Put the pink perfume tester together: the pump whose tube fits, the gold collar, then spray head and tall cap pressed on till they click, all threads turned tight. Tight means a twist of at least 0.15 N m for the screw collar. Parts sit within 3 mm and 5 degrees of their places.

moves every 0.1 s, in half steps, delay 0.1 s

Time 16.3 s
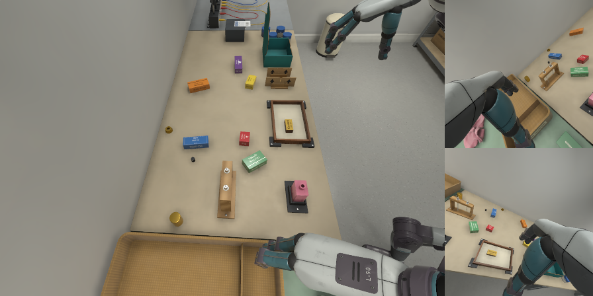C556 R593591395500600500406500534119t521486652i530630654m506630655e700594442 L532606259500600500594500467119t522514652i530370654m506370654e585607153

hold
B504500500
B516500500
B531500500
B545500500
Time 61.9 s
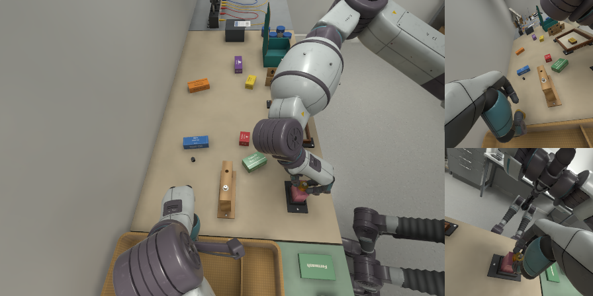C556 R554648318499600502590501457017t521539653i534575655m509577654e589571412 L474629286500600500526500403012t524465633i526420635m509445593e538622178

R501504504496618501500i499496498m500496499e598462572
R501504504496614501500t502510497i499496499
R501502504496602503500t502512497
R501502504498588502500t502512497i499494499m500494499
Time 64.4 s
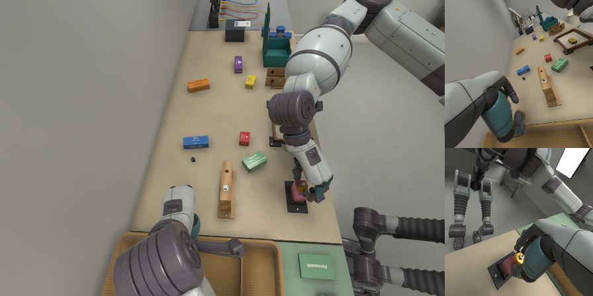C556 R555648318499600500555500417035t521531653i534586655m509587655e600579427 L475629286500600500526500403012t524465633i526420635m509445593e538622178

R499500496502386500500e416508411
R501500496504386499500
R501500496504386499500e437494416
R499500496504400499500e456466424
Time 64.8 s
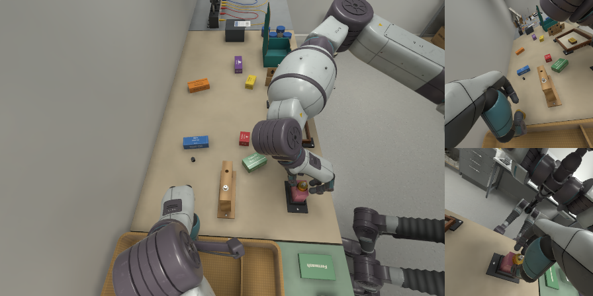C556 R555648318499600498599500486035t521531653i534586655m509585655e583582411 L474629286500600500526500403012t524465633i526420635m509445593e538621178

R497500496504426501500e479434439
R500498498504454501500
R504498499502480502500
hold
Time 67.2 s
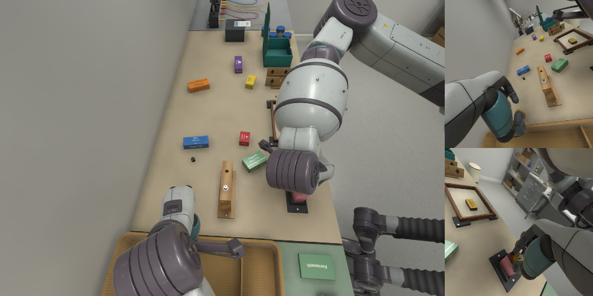C556 R554648317500600500592500540016t521539653i534575654m509575654e577575398 L475629286500600500526500403012t524465633i526420635m509445593e538622178

R500514502500578502500t502519494i499492498e526506542
R498514502500600500500t502522493i499490497m500491497e542506564
R499514504498608500500t502524492m500491497e553504574
R501514504498610500500e564498578
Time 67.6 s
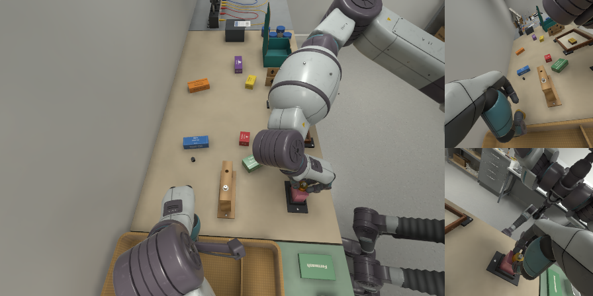C556 R554649317500600501600501492016t521539653i534575654m509574653e583574406 L475629286500600500526500403012t524465633i526420635m509445593e538622178

R501514504498612500500t503523492i498490497e575492580
R501514504498612500500e582486577
R501514506498610500500e587472566
R501514506498596500500e578474553
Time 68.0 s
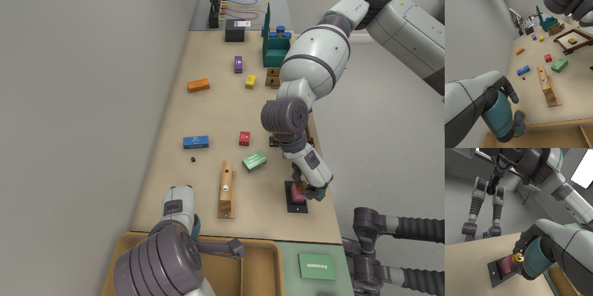C556 R554649317500600501554500416015t519539652i534573654m509575653e598570422 L475629286500600500526500403012t524465633i526420635m509445593e538622178

R501512504498570502500t505522493i498492497e558494543
R499512504500544502500e535504528
R498512502500522500500t509520494e517502513
Rt511520495i498494498
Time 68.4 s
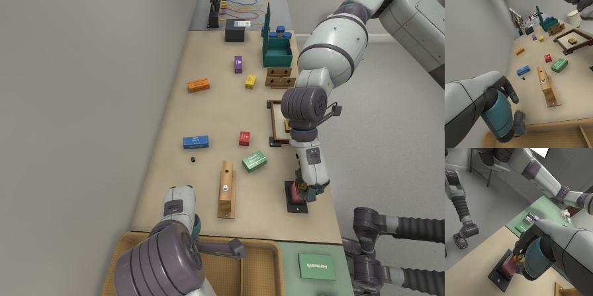C556 R555649318500600500512500401015t514540652i534572653m509578654e610567430 L475629286500600500526500403012t524465633i526420635m509445593e538622178

hold
hold
R498512502502514500500t512520494e507502507
R498512502502528500500e517504513
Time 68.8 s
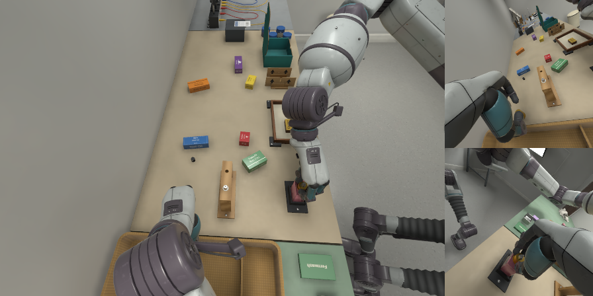C556 R555649317500600500510500400015t514540652i534572653m509577654e611567431 L475629286500600500526500403012t524465633i526420635m509445593e538622178

R499512504500534500500t512518495m499489496e522492510
R499512504500532502500i498494498e523476504
R498512502502522502500t511518495
R496514503502510500500t506517495i499496499
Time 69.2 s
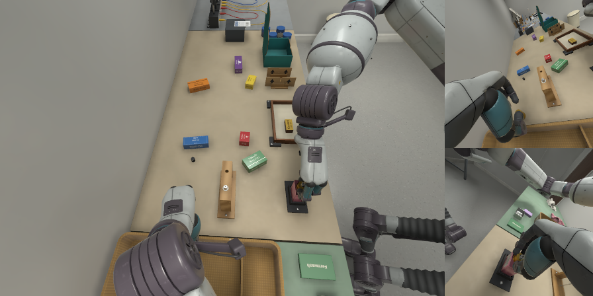C556 R555649317499600499488499401015t520539653i533572653m510579654e615565433 L475629286500600500526500403012t524465633i526420635m509445593e538622178

hold
Ri499497499
R497512505t504512497i499498499m499491497 L496502501500498500500t500502500i500498500
R497506505t501504499i500499500m500497499 L495502493500490500500t500505500i499494500
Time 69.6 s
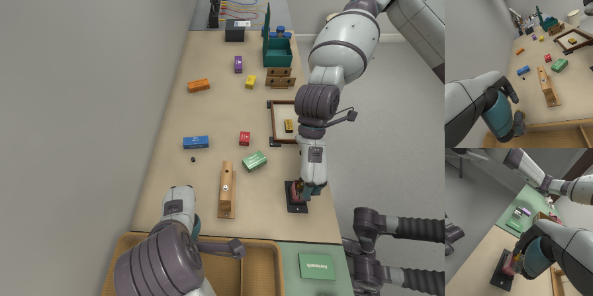C556 R555649317499600499487499401015t520539653i533572653m510579654e616564433 L475629286500600500526500403012t524465633i526420635m509445593e538622178

R496498503t500499500i500501500m500499500 L493502485500480500500t500509501i499491500
Rm500500499 L489500470500464500500t500511502i499490501
Rt500499500i500501500m500500499 L485500458500448500500t499509503i498491503
R500500502t500499500i500501500 L486500452500440500500i499495503e529482454
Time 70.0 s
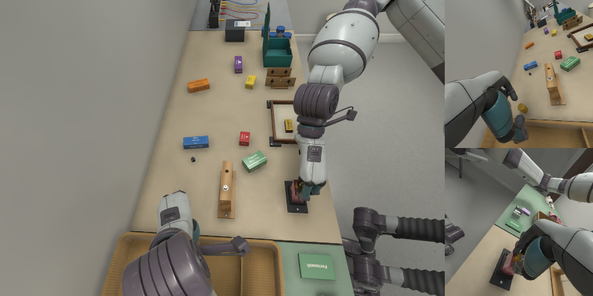C556 R554648318500600500486500401018t520538653i533573653m510581654e616564433 L473629281500600500545500411027t524475634i525409636m509445593e540621174

Rt500497500i500503500m500502500 L486500454500440500500
Rt501493500i500511500m500506500 L488500464500454500500t500501501
R500498500t501491500i500516500m499510500 L492500479500472500500
R500486500i500514501 L496502490500488502500
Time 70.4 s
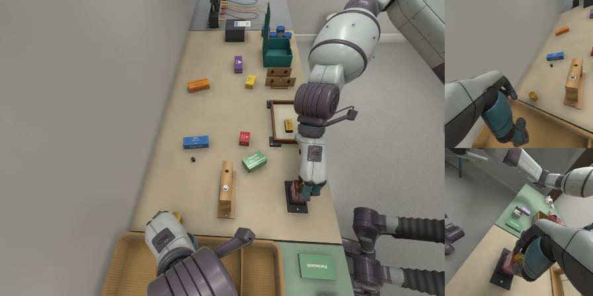C556 R555648318500600500486500401029t520533653i534580653m510585654e616563433 L470629272501600500575500434032t523478636i524406638m509445593e545618167

R500470500500498500500t501497500i500506501m499502500
R500446498500484500500i500500501m500498501
R494430499500464500500e478536504
R475442508500438500500e446560491
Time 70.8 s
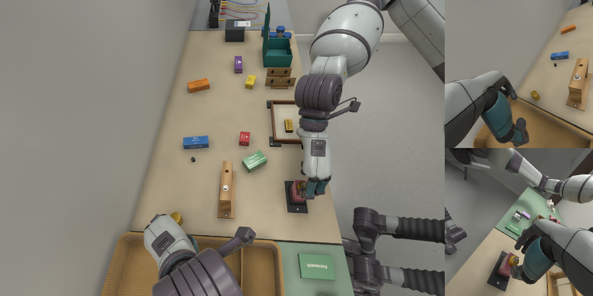C556 R555639318499600500494500400040t521529653i534589654m509589654e617563433 L470629272500600500577500436032t524478637i524406638m509445593e546618166

R456464518502418498500m500499500
R441484522502408498500
R435496521502404498500
R433502524502404498500
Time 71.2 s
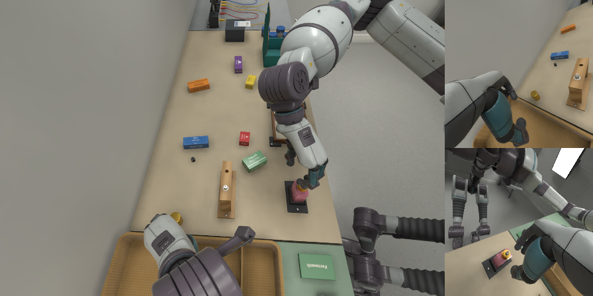C556 R545632322499600500552500414039t521529653i534588655m509588655e603574428 L470629272500600500577500436032t524478637i524406638m509445593e546618166

R433502524502404500500e411506408
R433504526502406500500e423492406
R433502524504406499500
R437502523504412501500
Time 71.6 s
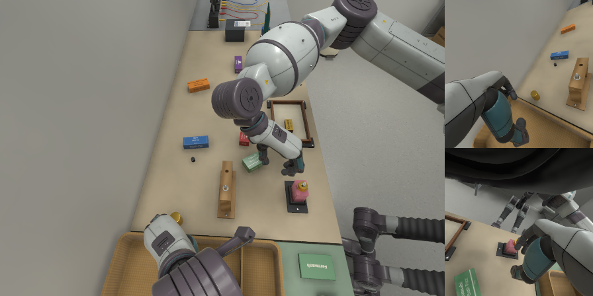C556 R531632328500600498595499468039t521529653i534588655m509588655e584578410 L470629272500600500577500436032t524478637i524406638m509445593e546618166

R443504520504420501500e463470425
R445504522504422501500e481412416
R445498522505420503500e495390414
R443498524505416503500e499414425
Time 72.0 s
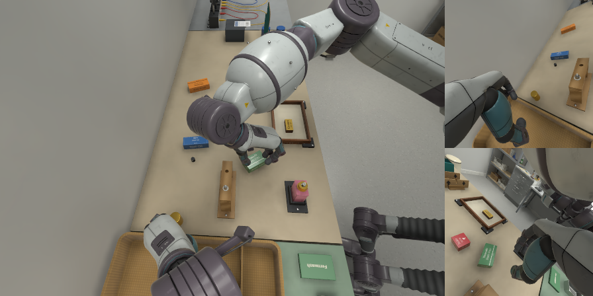C556 R518633333501600498596500527039t521529653i534588655m509588655e575572394 L470629272500600500577500436032t524478637i524406638m509445593e546618166

R438500527502410502500e497452448
R432502530502406502500e497478472
R432502530503406504500e505484493
R434502528503404504500e512484508
